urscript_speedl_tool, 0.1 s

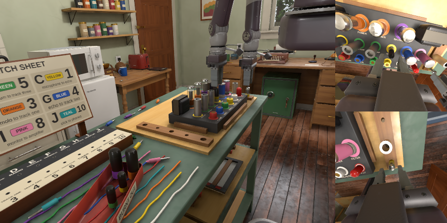R 392 271 1056, 0 100 0, 57 0 82, 38. L 203 228 913, -1 100 1, 57 0 82, 39. Base. Camera 372, -2 36 93, 100 6 0

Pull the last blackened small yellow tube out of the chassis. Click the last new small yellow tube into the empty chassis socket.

speedl(in_tool([-0.003, 0.008, 0.031, 0.00, 0.00, 0.00]), a=5) # right
rq_move(152) # right
speedl(in_tool([0.001, 0.003, 0.029, 0.00, 0.00, 0.00]), a=5) # left
rq_move(148) # left
set_base([0.000, 0.000, 0.00])
